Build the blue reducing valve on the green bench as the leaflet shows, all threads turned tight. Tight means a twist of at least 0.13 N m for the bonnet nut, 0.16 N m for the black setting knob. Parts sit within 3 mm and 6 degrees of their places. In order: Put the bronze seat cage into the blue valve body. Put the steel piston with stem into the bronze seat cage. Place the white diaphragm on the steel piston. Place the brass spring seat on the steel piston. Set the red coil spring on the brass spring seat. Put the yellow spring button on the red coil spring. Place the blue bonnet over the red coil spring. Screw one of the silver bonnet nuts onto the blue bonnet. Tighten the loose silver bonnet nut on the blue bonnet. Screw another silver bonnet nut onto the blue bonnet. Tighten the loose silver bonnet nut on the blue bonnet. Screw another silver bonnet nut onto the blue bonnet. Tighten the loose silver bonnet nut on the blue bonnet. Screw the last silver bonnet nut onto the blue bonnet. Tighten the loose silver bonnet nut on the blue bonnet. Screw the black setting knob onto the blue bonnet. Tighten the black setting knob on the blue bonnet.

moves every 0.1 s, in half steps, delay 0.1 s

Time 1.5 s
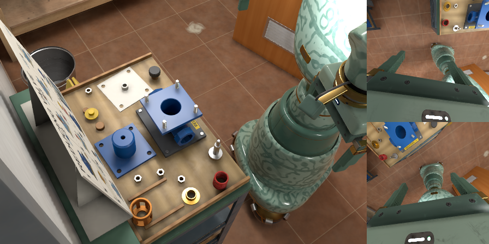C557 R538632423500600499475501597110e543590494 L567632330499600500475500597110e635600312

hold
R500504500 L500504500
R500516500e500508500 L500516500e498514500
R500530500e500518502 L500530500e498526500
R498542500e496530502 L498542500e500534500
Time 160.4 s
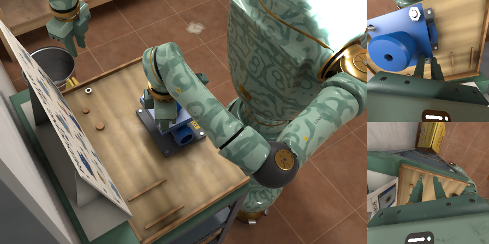C557 R440688427500600500545500589027e469637493 L500693374499600500474500403017e554661330

L502500498500616498500e500500500
L502500498500616498500e500498500
L500500498500616500500
L500500498500608500511
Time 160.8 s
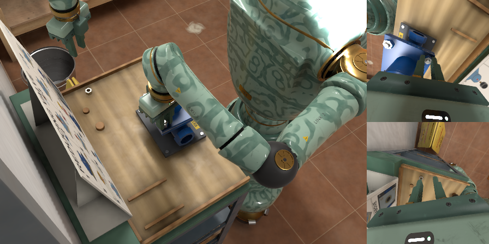C557 R440688427500600500545500589027e469637493 L500693374500600501413500450017e554662330

L500500498500566500500
L502502500500522500500
L502500502
hold
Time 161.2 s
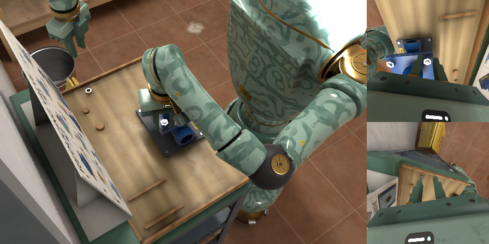C557 R440688427500600500545500589027e469637493 L500693373500600500402500478028e553665331

hold
hold
L502498502500454500500
L502498502500408500500
L502498500500392500500
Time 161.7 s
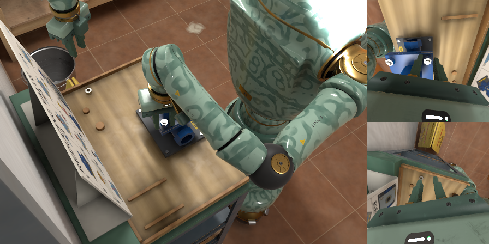C557 R440688427500600500545500589027e469637493 L500693373500600500416500446028e554661330

L502498500500392500500
L502498500500394502500
L500498500500392502500
L500498502500392500500
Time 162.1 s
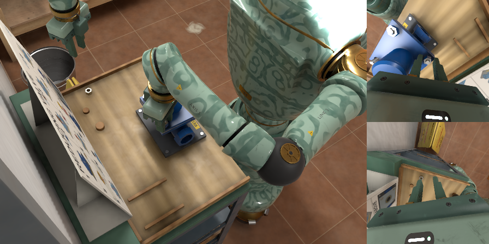C557 R440688427500600500545500589027e469637493 L500693373499600500472500404028e556651328

L502498502500392500500
L502498500500394500500
L502498500500392500500
L502498500500392500500
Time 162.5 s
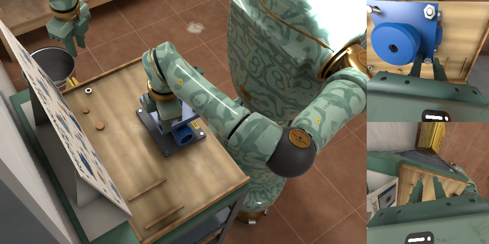C557 R440688427500600500545500589027e469637493 L500693373500600500561500421028e558642329

L502498500500394500500
L502498502500394502500
L502498502500392502500
L502498500500392500500
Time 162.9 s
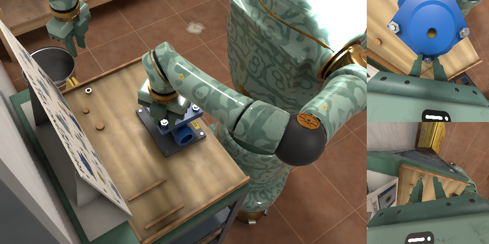C557 R440688427500600500545500589027e469637493 L500693373499600500598501481028e559633331

L500498502500392498500
L500498502500394500500
L502498500500394500500
L502498500500394500500
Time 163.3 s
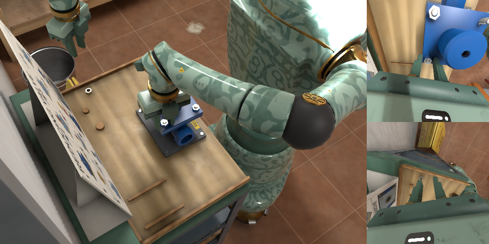C557 R440688427500600500545500589027e469637493 L500693373500600500574500568028e560624335

L502498500500394500500
L500498502500392500500e504476516
L500498502500392500500e500492506
L502498500500392500500e500498502
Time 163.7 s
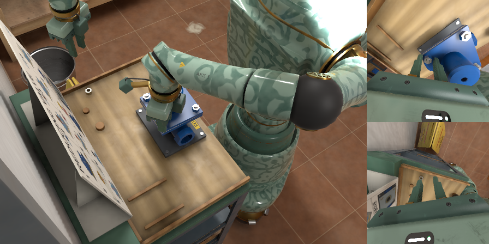C557 R440688427500600500545500589027e469636493 L500693374500600500511500599028e561619339

L502500500500392500500e502498500
L502500500500392500500e500500500
L502498500500398500473e500504496
L502500500500438500500
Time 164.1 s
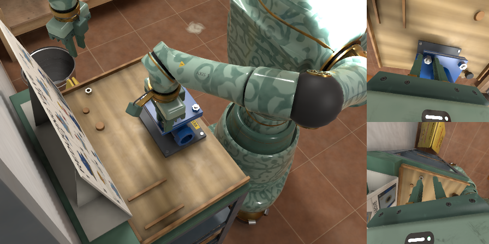C557 R440688427500600500545500589027e469637493 L500693373500600500435500576028e561619338

hold
L500500500500498500500
L500500500500508500500
L502500500500546500500
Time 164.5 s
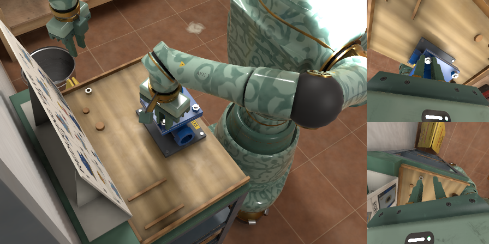C557 R440688427500600500545500589027e469637493 L500693374500600501422499563017e561619338

L502500500500588500500
L500500500500606500500
L500500500500610500500
L500500500500608500500
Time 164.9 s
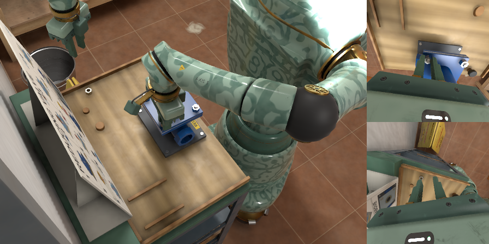C557 R440688427500600500545500589027e469637493 L500693373500600500487500599017e560628333

L500500500500608500500
L500500500502610500500
L500500500502610500500
L500500500502610500500
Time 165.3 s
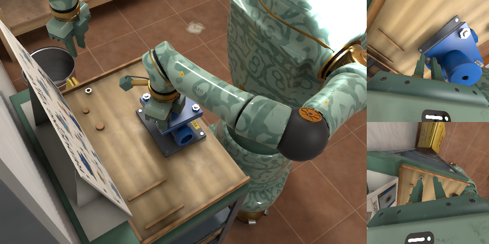C557 R440688427500600500545500589027e469636493 L500693373500600500556500583017e559637330

L500500500500610500500
L500500502500608502500
L500502502500608500500
L500502502500608500500
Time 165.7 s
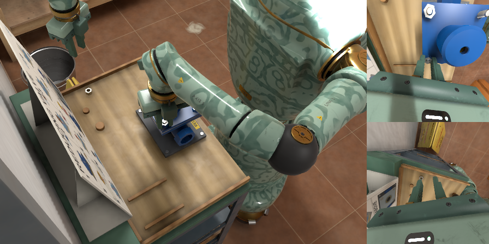C557 R440688427500600500545500589027e469636493 L500693373500600500599500514017e557646328

L502502502502608500500
L502502502502610500500e492550500
L502502502500610500500
L502502502500608500500
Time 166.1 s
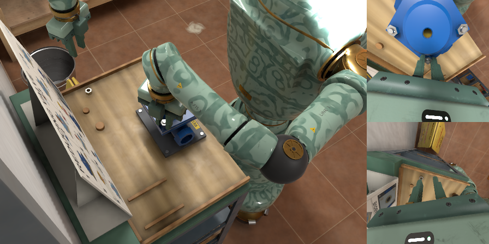C557 R440689427500600500545500589027e469637493 L500693373500600500576500435017e555656329

L502502500500608500500
L502502500500610500500e494528506
L502502500500608500500e498512502
L502502500500610500500e500502500
